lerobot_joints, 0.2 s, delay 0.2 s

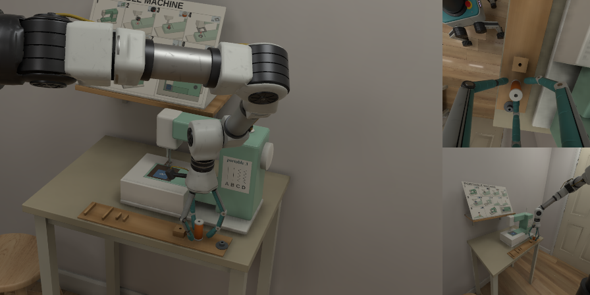R joints 59 84 -105 93 -98 45 -125, 315 -499 827, 0 0 -100, 74 -67 0, 41, tips 0 -27 199, 23 14 199, -23 14 199. Torso joints 530. Base. Camera -945 -427 1757, 88 -8 -47, -6 -100 6
{"j1.pos": 59.4, "j2.pos": 83.8, "j3.pos": -105.0, "j4.pos": 93.0, "j5.pos": -98.0, "j6.pos": 44.7, "j7.pos": -125.0, "grip.pos": 24, "thumb_x.pos": 0.0, "thumb_y.pos": -27.3, "thumb_z.pos": 199.1, "index_x.pos": 23.3, "index_y.pos": 13.6, "index_z.pos": 199.3, "middle_x.pos": -23.5, "middle_y.pos": 13.5, "middle_z.pos": 199.3, "t1.pos": 530.2, "forward.pos": 0.0, "left.pos": 0.0, "turn_left.pos": 0.0}

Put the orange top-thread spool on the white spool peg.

{"j1.pos": 59.4, "j2.pos": 83.8, "j3.pos": -105.0, "j4.pos": 93.0, "j5.pos": -98.1, "j6.pos": 44.7, "j7.pos": -124.9, "grip.pos": 4, "thumb_x.pos": 0.0, "thumb_y.pos": -13.6, "thumb_z.pos": 199.1, "index_x.pos": 12.0, "index_y.pos": 6.3, "index_z.pos": 199.3, "middle_x.pos": -11.2, "middle_y.pos": 6.2, "middle_z.pos": 199.2, "t1.pos": 530.2, "forward.pos": 0.0, "left.pos": 0.1, "turn_left.pos": 0.0}
